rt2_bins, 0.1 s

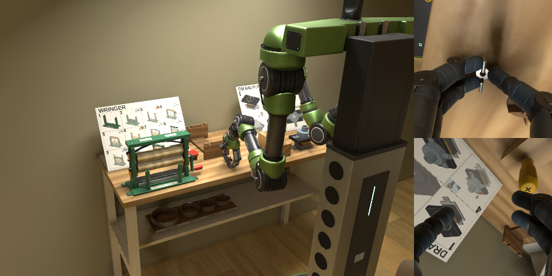R 604 -198 283, 37 2 -93, -74 61 -29, 60, tips 0 -39 145, 12 38 146, -12 38 147. L 474 151 17, -4 -1 -100, 96 29 -4, 5, tips 0 14 144, 12 -8 146, -12 -8 146. Base. Camera -866 990 840, 81 -43 -40, -46 -89 1

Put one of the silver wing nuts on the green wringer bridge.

0 128 128 128 128 128 128 132 128 128 128 128 128 128 128 128 128 128 130 137 127 127 130 255 128 128 128 128 128 128 128 128 128 128 128 128
